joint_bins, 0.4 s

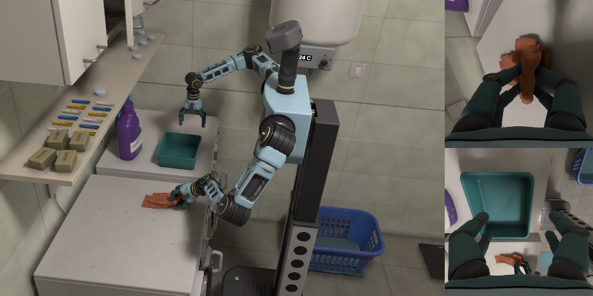R joints 92 74 -110 103 -94 72 29, 438 -376 1051, 0 0 -100, -100 0 0, 94, tips 19 -55 131, 19 55 131, -19 55 131, -19 -55 131. L joints 26 25 -81 91 -20 -48 76, 456 5 888, 71 -28 -64, -60 24 -76, 6, tips 19 25 129, 19 3 130, -19 2 130, -19 25 130. Torso joints 886. Base. Camera 187 1386 2106, 5 -83 -56, -99 -9 6

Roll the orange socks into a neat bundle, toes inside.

128 128 128 128 128 128 128 216 128 128 128 128 128 128 128 128 128 128 128 128 128 128 128 130 128 127 127 0 128 130 129 128 125 132 128 125 131 128 130 130 128 128 128 128
